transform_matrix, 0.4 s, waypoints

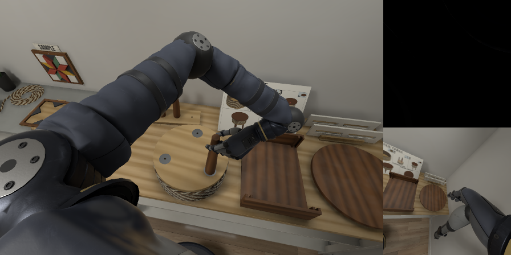R 442 -303 1450, 0 0 -100, 100 0 0, 96, tips 15 -12 123, 21 106 124, 4 106 125, -13 107 122, -28 104 102. L 417 187 1158, -1 76 -65, 100 1 0, 26, tips 14 -19 124, 15 -75 125, 7 -43 74, -10 -39 63, -21 -39 58. Base. Head 37 52. Camera 111 45 1643, 49 37 -78, 60 -80 0
right matrix: 0.001 1.000 -0.001 0.442 1.000 -0.001 0.000 -0.303 0.000 -0.001 -1.000 1.450; gripper: 0.096; thumb: 0.015 -0.012 0.123; index: 0.021 0.106 0.124; middle: 0.004 0.106 0.125; ring: -0.013 0.107 0.122; little: -0.028 0.104 0.102
left matrix: -0.005 1.000 -0.009 0.417 0.645 0.010 0.764 0.187 0.764 -0.002 -0.645 1.158; gripper: 0.026; thumb: 0.014 -0.019 0.124; index: 0.015 -0.075 0.125; middle: 0.007 -0.043 0.074; ring: -0.010 -0.039 0.063; little: -0.021 -0.039 0.058
base: 0.000 0.000 0.000
head: 0.648 0.901

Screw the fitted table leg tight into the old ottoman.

right matrix: 0.000 1.000 -0.001 0.442 1.000 0.000 0.000 -0.303 0.000 -0.001 -1.000 1.450
left matrix: -0.019 1.000 -0.019 0.418 0.622 0.026 0.783 0.187 0.783 0.003 -0.622 1.157; thumb: 0.014 -0.018 0.124; middle: 0.007 -0.044 0.074; ring: -0.010 -0.039 0.065; little: -0.021 -0.039 0.059
head: 0.647 0.901
